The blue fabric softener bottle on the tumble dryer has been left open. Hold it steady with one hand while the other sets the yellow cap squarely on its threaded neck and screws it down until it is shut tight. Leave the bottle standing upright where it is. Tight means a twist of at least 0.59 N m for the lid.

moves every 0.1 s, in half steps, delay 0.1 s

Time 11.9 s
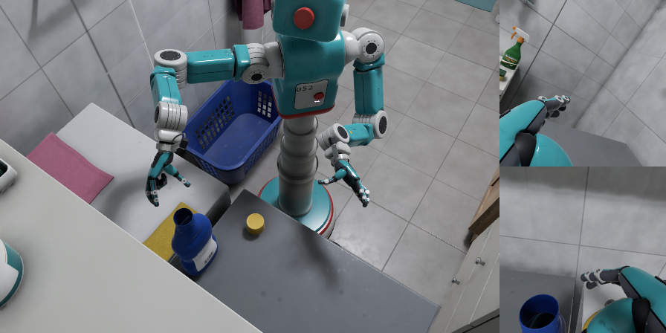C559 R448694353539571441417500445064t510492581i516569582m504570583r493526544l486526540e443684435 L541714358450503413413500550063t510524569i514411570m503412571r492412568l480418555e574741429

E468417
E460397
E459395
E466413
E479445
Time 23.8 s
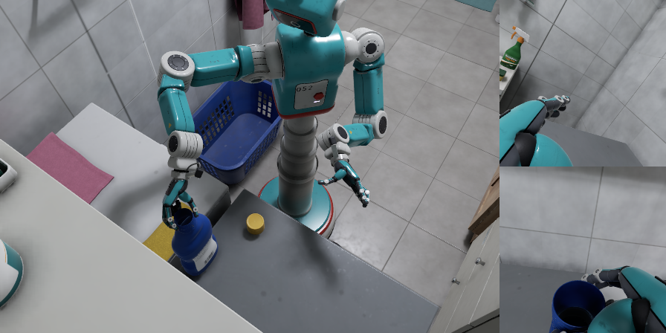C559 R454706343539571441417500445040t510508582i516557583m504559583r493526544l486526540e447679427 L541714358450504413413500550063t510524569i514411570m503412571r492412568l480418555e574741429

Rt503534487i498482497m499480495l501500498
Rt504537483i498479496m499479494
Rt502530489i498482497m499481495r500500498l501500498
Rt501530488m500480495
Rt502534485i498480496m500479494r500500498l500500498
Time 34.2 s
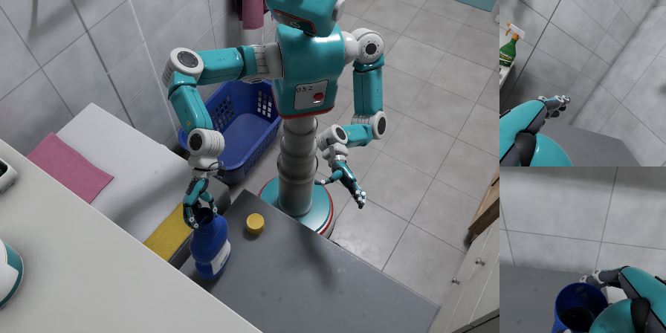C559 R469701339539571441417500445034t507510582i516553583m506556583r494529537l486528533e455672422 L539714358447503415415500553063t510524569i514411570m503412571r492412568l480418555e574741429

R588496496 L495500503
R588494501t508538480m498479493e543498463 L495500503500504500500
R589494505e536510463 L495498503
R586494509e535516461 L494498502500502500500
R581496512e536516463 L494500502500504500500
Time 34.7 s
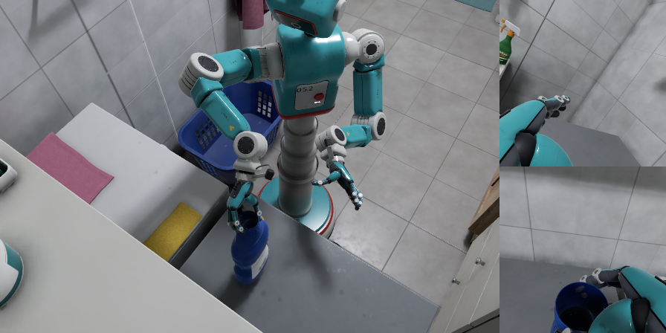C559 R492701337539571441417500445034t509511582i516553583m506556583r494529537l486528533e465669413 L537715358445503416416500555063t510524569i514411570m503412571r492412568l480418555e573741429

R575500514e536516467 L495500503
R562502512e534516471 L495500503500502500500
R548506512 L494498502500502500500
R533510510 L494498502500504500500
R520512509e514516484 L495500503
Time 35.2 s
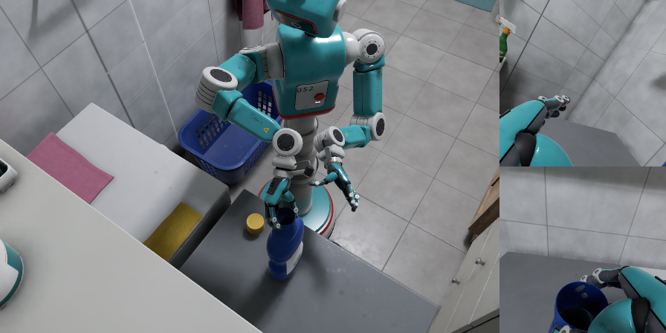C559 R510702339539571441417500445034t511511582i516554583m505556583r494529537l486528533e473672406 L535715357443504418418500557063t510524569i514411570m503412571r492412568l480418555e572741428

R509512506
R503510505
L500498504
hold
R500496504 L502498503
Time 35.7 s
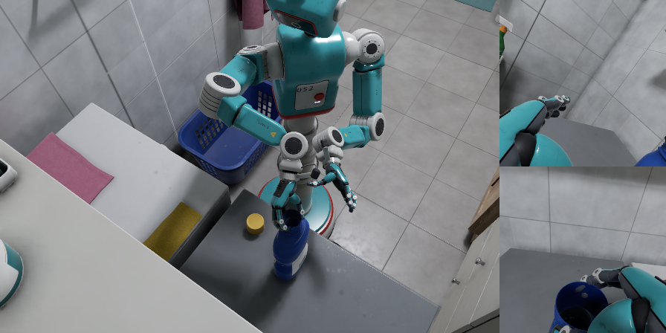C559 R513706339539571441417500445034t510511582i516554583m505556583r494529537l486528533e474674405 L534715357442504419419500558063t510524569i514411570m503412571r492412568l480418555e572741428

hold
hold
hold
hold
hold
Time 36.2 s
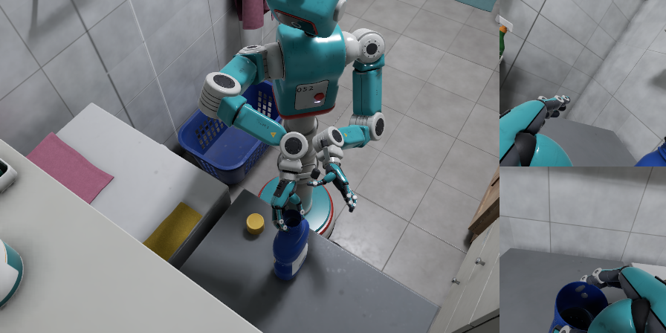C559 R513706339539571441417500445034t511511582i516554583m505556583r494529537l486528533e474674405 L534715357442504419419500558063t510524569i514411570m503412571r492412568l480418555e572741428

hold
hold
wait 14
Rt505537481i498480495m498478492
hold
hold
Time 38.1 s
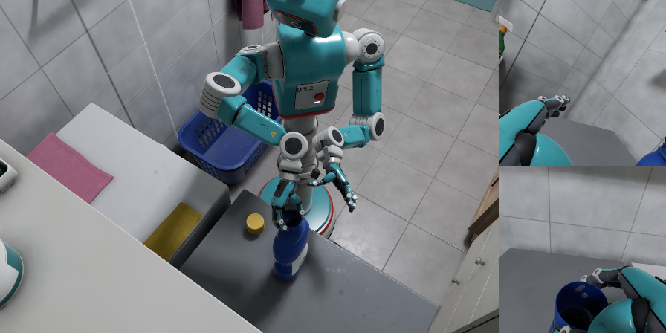C559 R513706339539571441417500445034t511511582i516553583m505556583r494529537l486528533e474674405 L534715357442504419419500558063t510524569i514411570m503412571r492412568l480418555e572741428

hold
hold
hold
hold
hold
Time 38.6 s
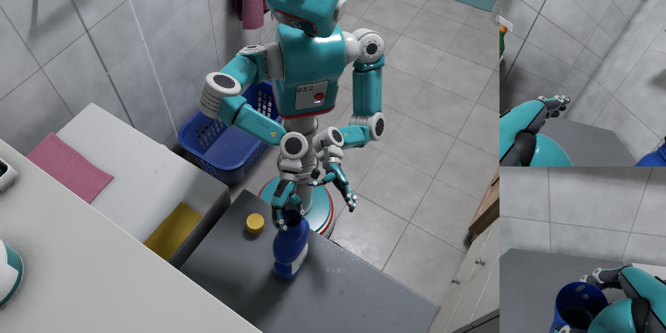C559 R513706339539571441417500445034t511511582i516553583m503556583r494529537l486528533e474674405 L534715357442504419419500558063t510524569i514411570m503412571r492412568l480418555e572741428

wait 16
Rt504537482
hold
hold
hold
hold
hold
hold
hold
hold
hold
hold
hold
hold
hold
hold
Rt503537482m501478492
hold
hold
hold
hold
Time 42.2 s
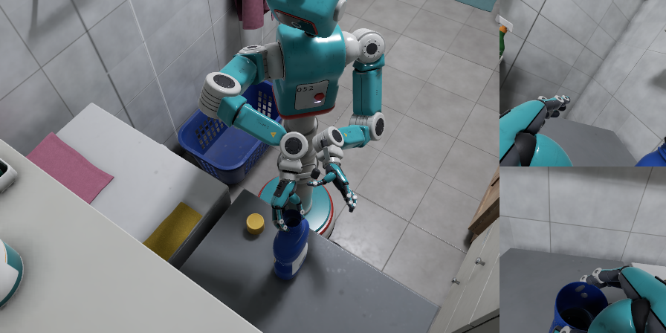C559 R513706339539571441417500445034t510511582i516553583m506556583r494529537l486528533e474674405 L534715357442504419419500558063t510524569i514411570m503412571r492412568l480418555e572741428

R500500504t502527491i498487498m499485496
Rt500507499i499497500m500496500
Rt500498500i500501500m500501500
R502498503t500497500i500503500m500503500
Rt500493499i500506500m500506500r500500501l500500501
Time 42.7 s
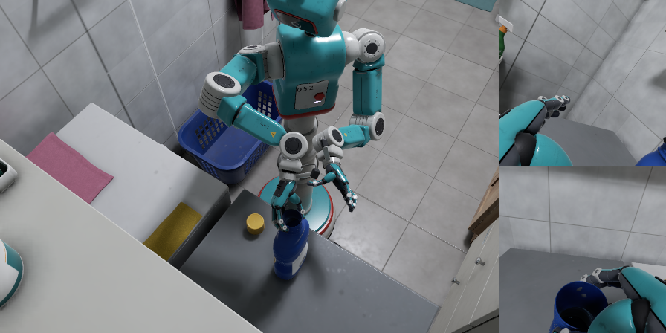C559 R513706339539571441417500445037t510509582i516555583m506557583r494528537l486528533e474674405 L534715357442504419419500558063t510524569i514411570m503412571r492412568l480418555e572741428

Rt500480498i499515499m500515499r500498502l500499502
Rt500481497i499514498m499511499r500499504l501498503
Rt500489499i499508499r500499503l500499502
Rt500499500m499501500l501499502
Rt500503501r500500501l500499502
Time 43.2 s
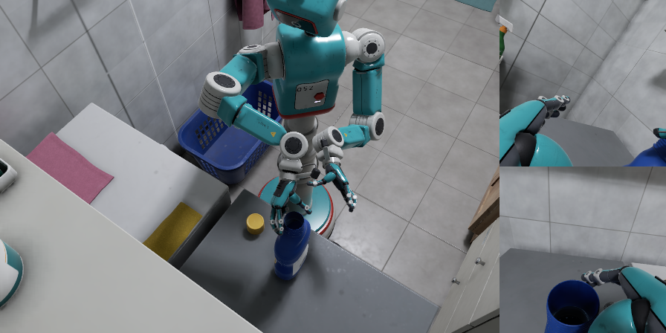C559 R513706339539571441417500445064t510489580i516570582m505570582r494527540l486526536e475674404 L534715357442504419419500558063t510524569i514411570m503412571r492412568l480418555e572741428

R500498504r500500503l500500503 L499498503
R498492511m500499500 L497496502
R491480520r500499502l500500501 L491494501
R483466530r500500501l500500501 L479490501
R479456537 L471486499498502501500
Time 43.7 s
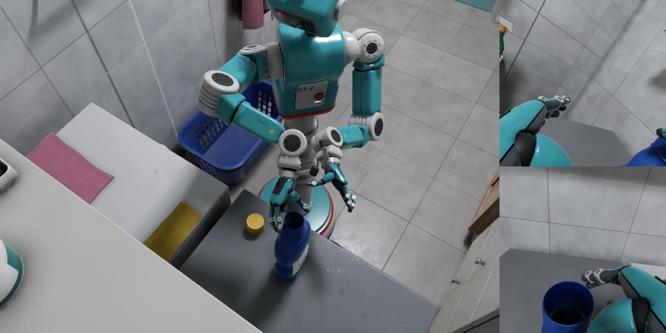C559 R512704341539571441417500445064t510492581i515570582m504570583r494527543l486526539e473673406 L533715357442504419418500558063t510524569i514411570m503412571r492412568l480418555e571740428

R478456540 L473486498e485484481
R484464534 L477490498500500500500e492482479
R491474523 L486492500e496484483
R495484515 L493494500e500488488
R498492508
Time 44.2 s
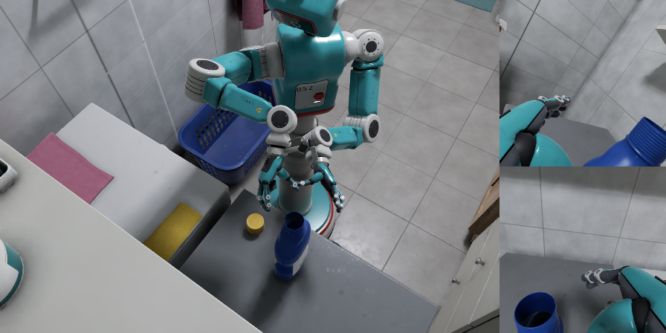C559 R507695349539571441417500445064t510492581i515570582m505570582r494527544l486526540e466670412 L526712356442503419419500558063t510524569i514411570m503412571r492412568l480418555e567737424

hold
hold
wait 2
R501498502
hold
hold
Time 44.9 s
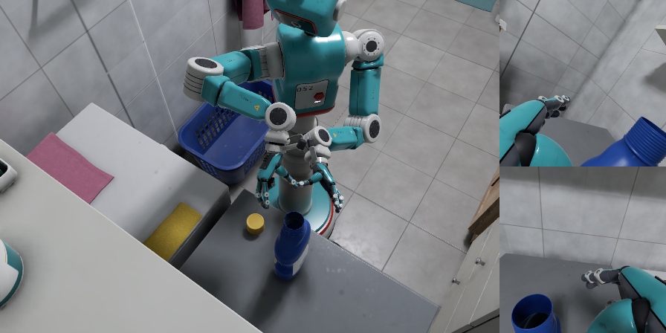C559 R506694349539571441417500445064t510492581i515570582m505570582r494527544l486526540e466670412 L526712355442503419419500558063t510524569i514411570m503412571r492412568l480418555e567737423

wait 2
R499498503
R489496502503502501500
R469494501
R446492501506504501500
R422492505510506501500
R404496509513506499500
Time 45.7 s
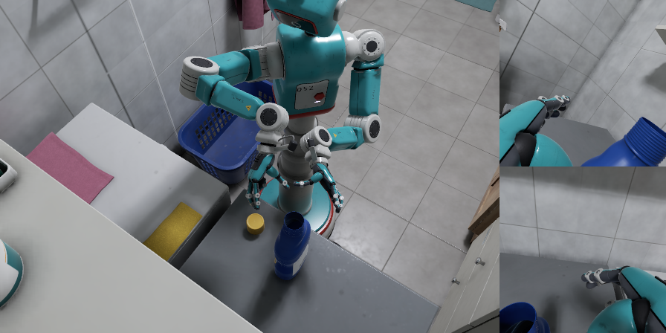C559 R499693349538572442416501446064t510492581i515570582m505570582r494527544l486526540e462671414 L526712355442503419419500558063t510524569i514411570m503412571r492412568l480418555e567737423

R389500516516506495500e450522541
R380510524517502489500e448530548
R380522532516496485500e447546551
R387538539515490479500e451558550
R399554546513482475500e457574551
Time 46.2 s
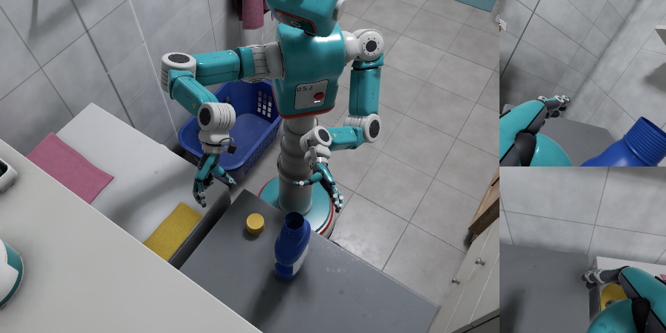C559 R470696353542577452415515449064t510492581i515570582m505570582r494527544l486526540e448679426 L525712356442503419419500558063t510524569i514411570m503412571r492412568l480418555e567736423

R416570547508474476500
R438586544503466482500 L502500503
R463602538497456488500e495602529
R493610530492448495500e508602512
R528610518488440500500e522598498
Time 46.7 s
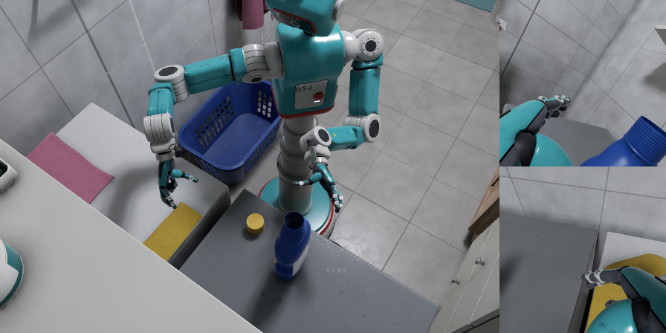C559 R450716364566569471436533430064t510492581i515570582m505570582r494527544l486526540e440703438 L525712356442503419419500558063t510524569i514411570m503412571r492412568l480418555e567737423

R551604510484436505500e532588487
R572588501480436506500e539576475
R583570497474438505500e543566470
R586552493473444503500e545554466
R582538490474452505500e543540468
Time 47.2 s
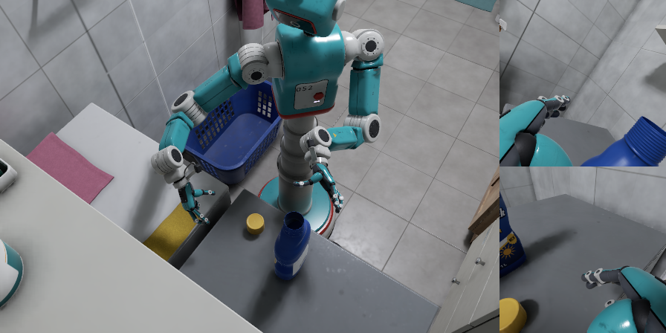C559 R464741366573568501484518403064t510492581i515570582m505570582r494527544l486526540e449725435 L526712356442503419419500558063t510524569i514411570m503412571r492412568l480418555e567737423

R569524494478462502500e537528472
R553514497482472502500e526520478
R532506498488484500500
R514500500496494500500
R504498502
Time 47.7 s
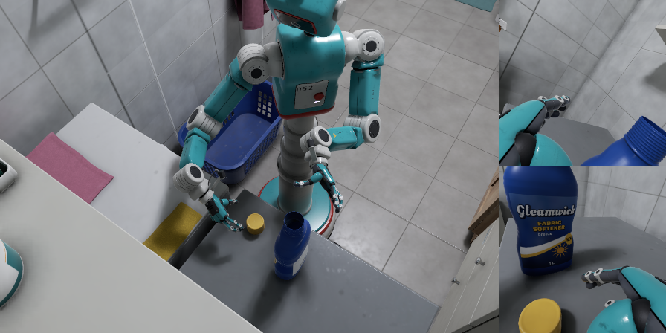C559 R480748364570571511515500401064t510492581i515570582m505570582r494527544l486526540e457733430 L526712356442503419419500558063t510524569i514411570m503412571r492412568l480418555e567737423

L502498503
hold
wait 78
R505502504 L499502498
R508510505 L496508491e501488490
R513520506 L490516480e501480483
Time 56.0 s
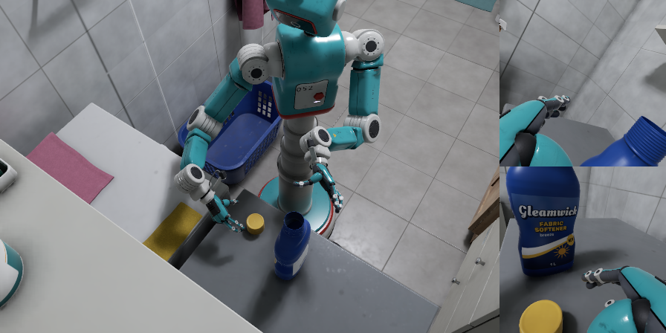C559 R480748363570571511515500401064t510492581i515570582m505570582r494527544l486526540e457733430 L525712355442503419419500558063t510524569i514411570m503412571r492412568l480418555e567737423

R519530504 L486520471e496476479
R524532504 L482520464e488472477
R528532506 L479518464500502500500e482468476
R529530508 L475512464e475462476
R529528508 L475506464e468458476
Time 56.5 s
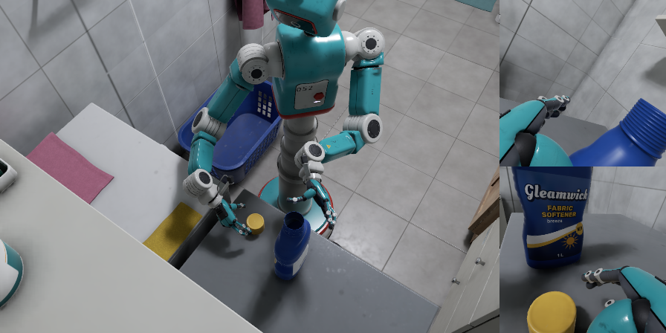C559 R485756364570571511515500401064t510492581i515570582m505570582r494527544l486526540e460736431 L521717347441503419419500559063t510524569i514411570m503412571r492412568l480418555e565730418

R526522507 L479504471e468460480
R520516506 L484502479e471466485
R515512505 L490500488e477474491
R509506504 L496498493e484480494
L499498498
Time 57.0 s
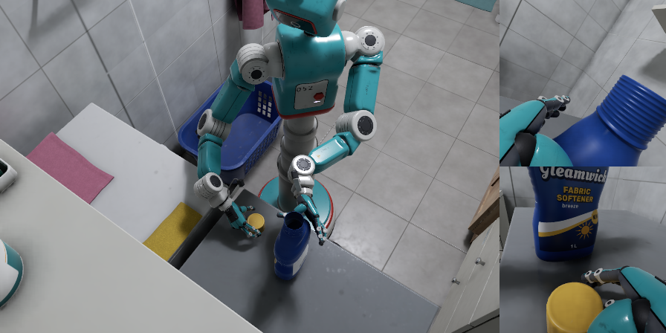C559 R490762365570571511515500401064t510492581i515570582m505570582r494527544l486526540e463739432 L515719339441503419419500559063t510524569i514411570m503412571r492412568l480418555e559722414

R502498503 Lt501500500
hold
Rt500507501i500495501m500494500 Lt500500501i500508505m500505504r500505504l501504505
Rt500509501i500494501 Li500522513
Rt500508501i500494500m500495500 Lm500505504r500505504l501504505
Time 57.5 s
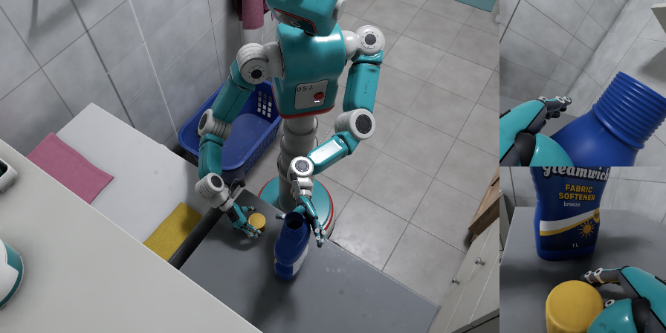C559 R491762365570571511515500401062t510495582i515567583m504567582r494527544l486526540e463739432 L515719338441503419419500559063t510525570i513416574m503414573r492414570l480420558e558720413

R502498503t500507500i500496500m500495500 Li500514506m500506504r500505504l501504504
Rt500506500i500496500m500495500 Li500506501m500506504r500505503l501504504
Rt500506500i500495500m500495500 Li500503500m500506504r500505503l500505504
Rt500507500i500495500m500495500 Li500502499m500505503r500505503
Rt500502500i501500500m500499500 Li501500499m500505503r500504503l500508505
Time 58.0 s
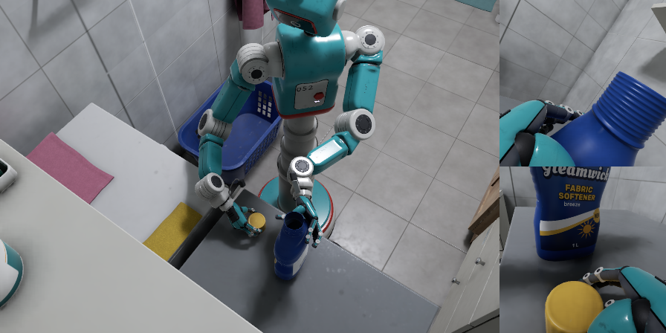C559 R491762365570571511515500401046t510504582i515560583m504560583r494527544l486526540e463739432 L515719338441503419419500559063t510525570i513438584m503423579r492422576l481427564e558721413

Rt501518498i500494500m500493499r500500499l500500499 Li501498499m500506503r500505503l500504503
Rt502532491i499485499m499485497r500500498l500500498 Li500497498m500505502r500505503l500504503
Rt504541484i498478498m499478495l501500498 Li500497498m500505501r500506502
Ri498478497r500500498 Li500496499m500505501r500505501l500503502
Rt504540483i498477496m500476494l501500498 Li500493498r500505501l500503502
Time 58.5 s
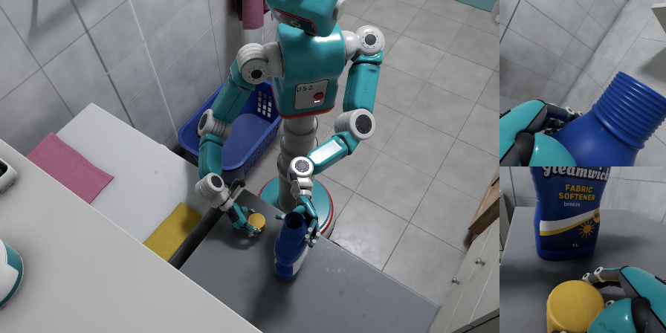C559 R491762365570571511515500401042t511507582i515559583m504560582r494527542l486526538e463739432 L515719338441503419419500559063t510525570i514440584m503431582r492430580l481432568e558721413

Rm500477494r500500498 Lm500506500r500506500l501504502
Rt504540482 Lm500505500r500505500l500499500
Lm500505500r500505500
Rr499500498l500500498 Lm500505500r500505500
Lm500505500r500505500
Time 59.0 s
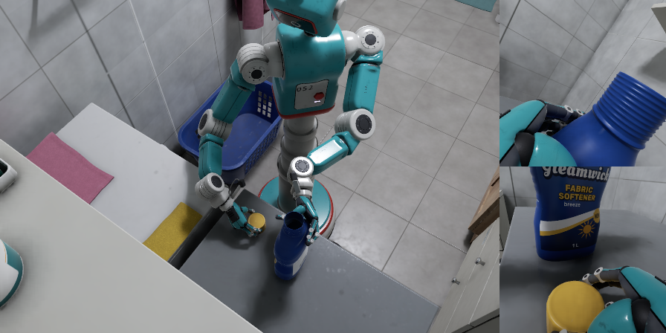C559 R491762365570571511515500401042t511507582i515558583m504559582r494527540l487526536e463739432 L515719338441503419419500559063t510525570i513435584m503438583r492438580l481434569e558721413

Li500497499m500505500r500505500
Lm500505500r500505500
Lm500505500r500505500
Lm500505500r500499500
Lt500495503i500501500m500501500r500501500l500501500
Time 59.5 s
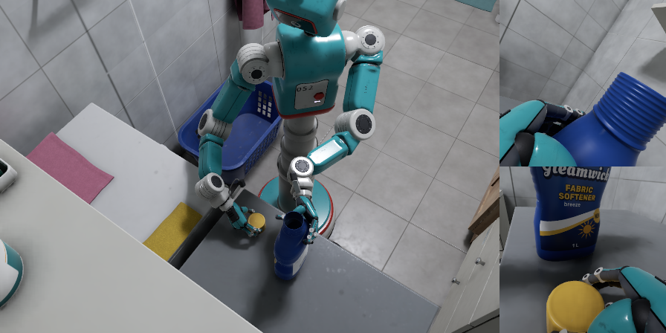C559 R491762365570571511515500401042t511507582i515558583m504559582r493527538l486526534e463739432 L515719338441503419419500559063t510525570i513435583m503445583r492443580l481434569e558721413

Lt500484509i500510502m500505499r500503500l500502501
Lt500472512i500518501m500510497r500505500l500502501
Lt500471511i500518500m500513497r500507500l500503501
Lt500474507i500513499m500515496r500509499l500504502
Lt500470502i500518493m500524493r500509499l500505502
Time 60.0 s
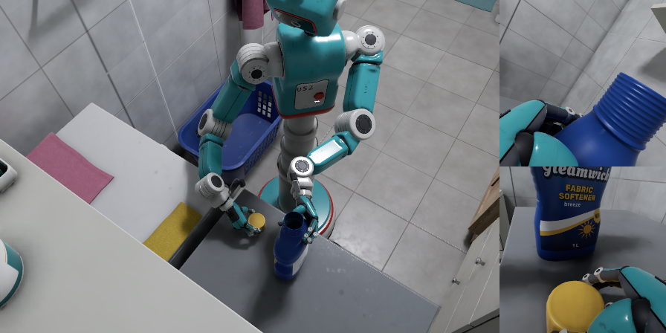C559 R491762365570571511515500401042t511507582i515558583m504559582r493527538l486526534e463739432 L515719338441503419419500559052t511509581i514447585m503446583r492444580l482437570e558720413

Lt499466499i500519493r500509499l500505502
Lt499467499i500517494r501509499
Rt503540482r500501499l500501500 Lt498468499i499515495m502522493r501509499l500504501
Lt498468498
Rt500523495i500489499m500488498 Lt498468498m502523492l500504501
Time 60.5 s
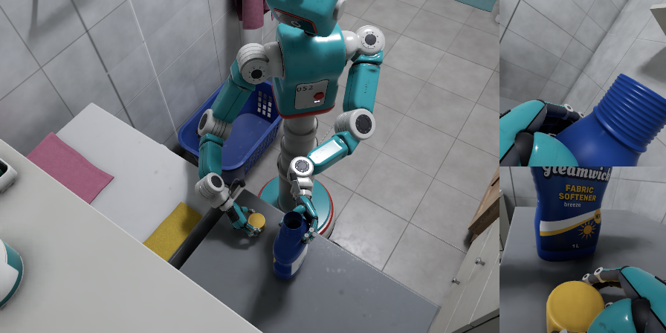C559 R491762365570571511515500401042t510507582i515558583m504559582r493527538l486526534e463739432 L515719338441503419419501559048t511507581i514449583m501448584r492445581l482441572e558720413

Rt501500500i500500501m500499500r500499501l500499500
Rt501498500i500502500m500502500l500499500
Rt501496500i499504500m500504500
Rt500488498i500509499m500510500r500500501l500500501
Rt500484497r500500502l500500502
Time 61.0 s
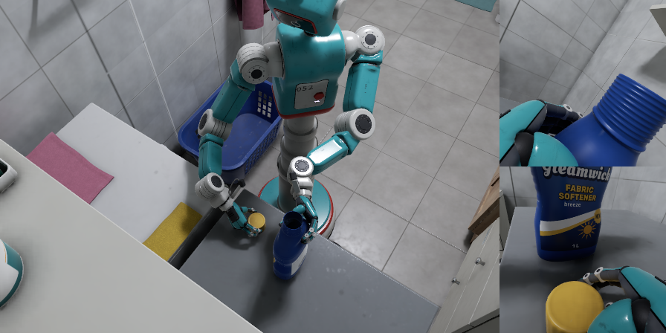C559 R491762365570571511515500401050t511503582i515562583m504562582r493526538l486526534e463739432 L514719338441503419419501559048t511506581i513449583m501447584r492445581l481442572e558720413

Rt500489498i500506499
Rt500497500i500502500r500499502l501500503 Lt498468498m503524491l499501500
Rr500501503
Rl500500502
Rr500501502l500500501 Li500517496m499523492l500502500
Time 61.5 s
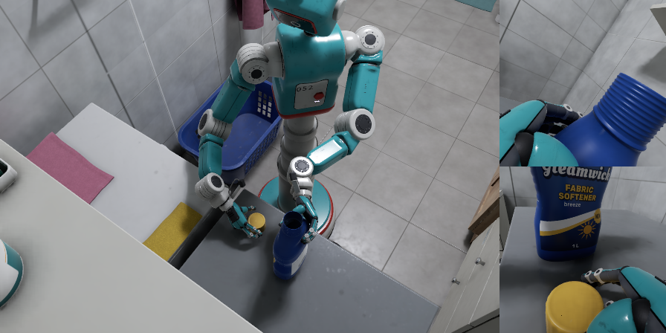C559 R491762365570571511515500401064t510491581i515570582m504570582r493526542l486526538e463740432 L514719338441503419419501559048t512506581i513449583m505448584r492445581l481443572e558720413

Rr500500501l500500501
R505498504
R508498505t499501500
Rt499509501i500495500m500494500
R505498504
Rt500508501i500494500m500494500 Lt498468498l501502500
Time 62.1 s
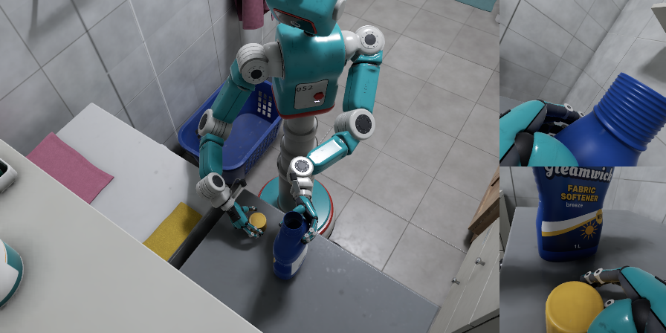C559 R491762365570571511515500401061t510496582i515566583m504567582r493527543l486526539e463740432 L515719338441504419419500559048t512506581i514449583m506448584r492445581l482443572e558720413

Rt500506500i501495500m500495500
Rt500506500i500494500m500495500
Rt500505500i500494500m500495500
Rt500506500i500494500m500495500
Rt500501500i500499500m501500500
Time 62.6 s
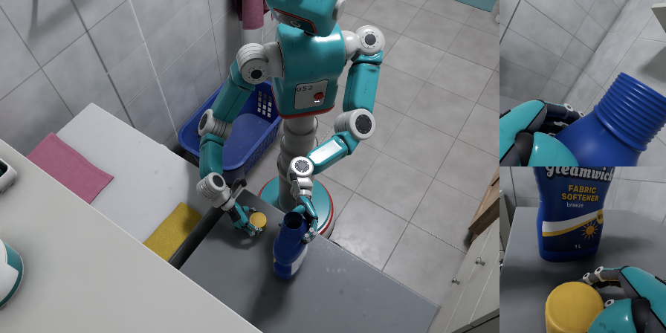C559 R492762365570571511515500401046t510503582i516559582m504560582r493527543l486526539e463740432 L515719338441504419419500559048t512506581i514449583m506448584r492445581l482444572e558721413

Rt501518498i499492500m500493499
Rt503533492i499484499m500485498r500500498l500500498
Rt504542484i498477496m499479495
Rt504540484l501500498
Rt504540483i498476495m500478494r500500498l501500498
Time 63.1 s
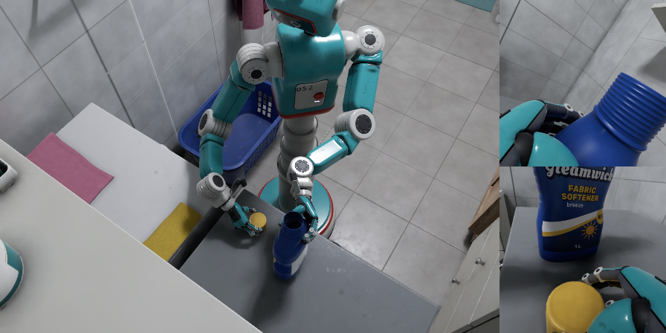C559 R492762365570571511515500401042t510506582i516558583m503559582r493527542l486526537e463740432 L515719338441503419419500559048t512506581i514449583m506448584r492445581l482444572e558721413

Rt504540483
Rr500500498 Lt499467498i499516496m497523492l501502500
hold
Rr500500498l500500499
R502496503
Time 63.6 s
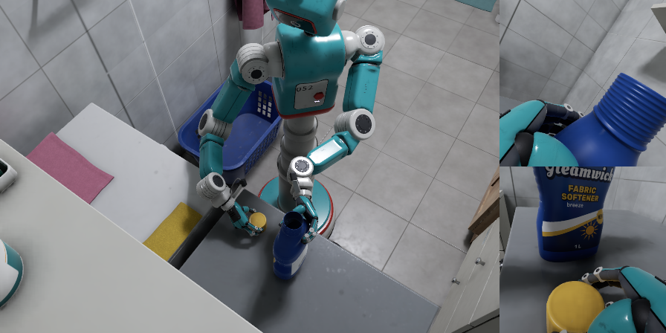C559 R492762365570571511515500401042t510507582i516558583m504559582r494527539l486526536e463740432 L515719338441503419419500559048t512506581i514449583m504447584r492445581l483444571e558720413

R502482503500498500500
R500460504
R501424502500498500500
R501392502500498500500
R503376501500496500500
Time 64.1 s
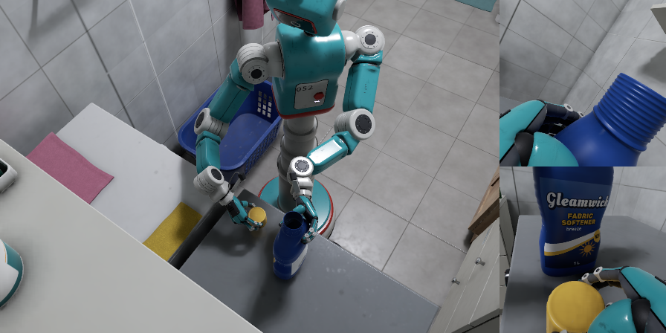C559 R492751365570571512517500401042t510507582i516558583m504559582r494527538l486526535e461737432 L515719338441503419419501559048t512506581i514449583m504447584r492445581l483444571e558720413

R506374501
R508374497500496500500
R510376494
R514378489499496498500
R520378483 Lm499523492l499502501
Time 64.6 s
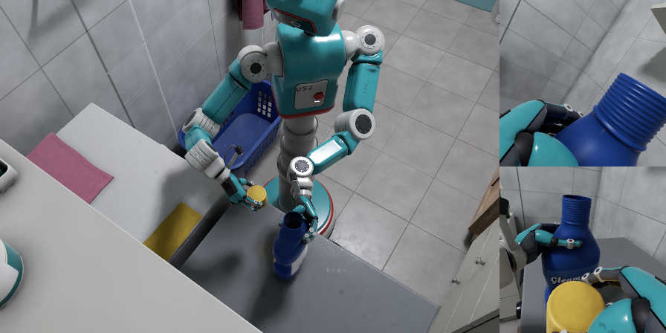C559 R493718364569571514519501402042t510507582i516558583m504559582r494527538l486526535e456725421 L515719338441503419419501559048t512506581i514449583m504447584r492445581l483444571e558720413

R527382471500496500500
R536392460
R552420440499498498500
R564452426497498499500
R562484430498496501500
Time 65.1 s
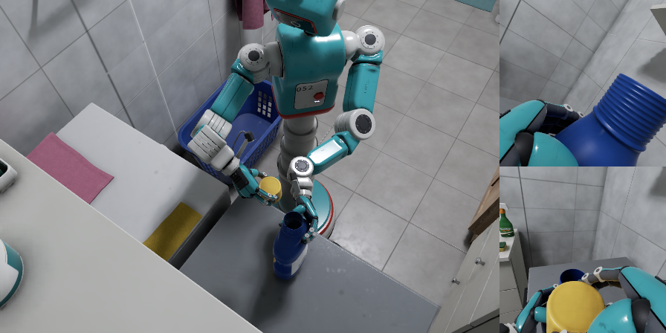C559 R502693352569570517522501403042t510507582i516558583m504559582r494527538l486526535e466706404 L515719338441503419419501559048t511506581i514449583m502447584r492445581l482444572e558720413

R552504443 Lt498467498l500501500
R535510461
R522508479497500499500
R512504492
hold
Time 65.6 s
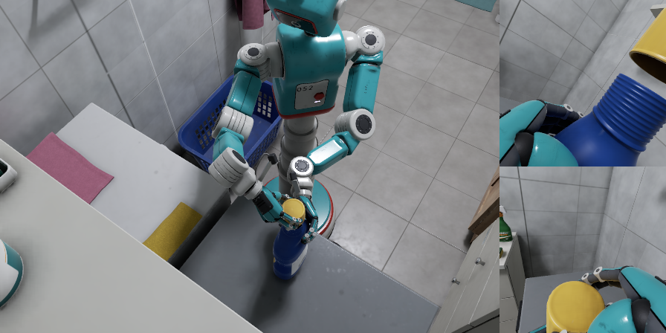C559 R512693339569571517524500403042t510507582i516558583m504559582r494527538l486526535e480695397 L515719338441503419419501559048t511506581i514449583m502447584r492445581l482444572e558720413

hold
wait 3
R503500508
hold
R503500508
hold
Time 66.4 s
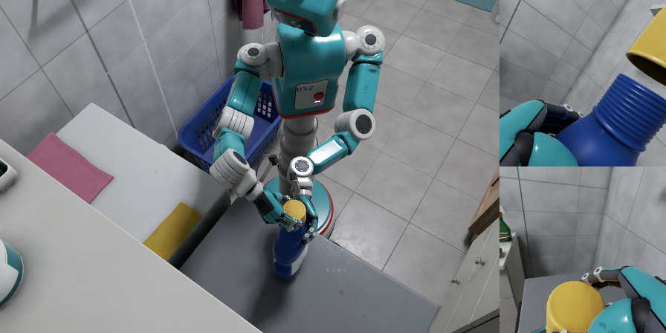C559 R512693339569571517524500403042t510507582i516558583m504559582r494527538l486526535e481695397 L515719338441503419419501559048t511506581i514449583m502447584r492445581l482444572e558720413

hold
hold
R502508503499500503500
R502516503499500506500
R500516504
R502510506
